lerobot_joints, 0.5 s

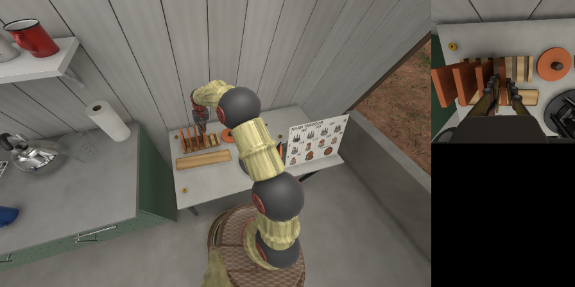R joints -26 30 27 72 0 51 9, 638 300 158, 0 0 -100, 29 -96 0, 14. Torso joints 186. Base. Camera 49 197 923, 54 1 -84, 3 -100 0
{"j1.pos": -26.1, "j2.pos": 29.6, "j3.pos": 26.5, "j4.pos": 71.9, "j5.pos": 0.3, "j6.pos": 51.5, "j7.pos": 9.0, "grip.pos": 10, "t1.pos": 185.9, "forward.pos": 0.0, "left.pos": 0.0, "turn_left.pos": 0.0}

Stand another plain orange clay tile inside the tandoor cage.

{"j1.pos": -25.7, "j2.pos": 25.4, "j3.pos": 23.8, "j4.pos": 72.5, "j5.pos": 0.3, "j6.pos": 57.9, "j7.pos": 7.1, "grip.pos": 5, "t1.pos": 186.0, "forward.pos": -0.1, "left.pos": 0.1, "turn_left.pos": 0.0}
